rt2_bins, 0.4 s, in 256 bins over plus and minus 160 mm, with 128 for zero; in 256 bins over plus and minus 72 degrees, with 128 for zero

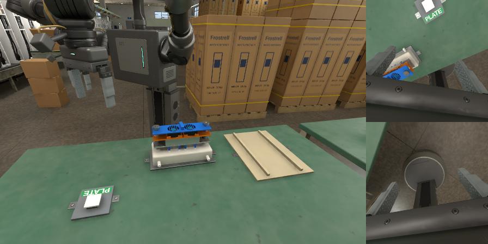R 369 -116 223, 0 0 -100, 0 -100 0, 110. L 568 308 313, 0 0 -100, 0 -100 0, 110. Base. Camera 806 711 472, -76 -44 -48, -51 86 2

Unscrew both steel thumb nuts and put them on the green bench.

0 128 128 128 128 128 128 0 128 129 128 128 128 128 0 150 131 153
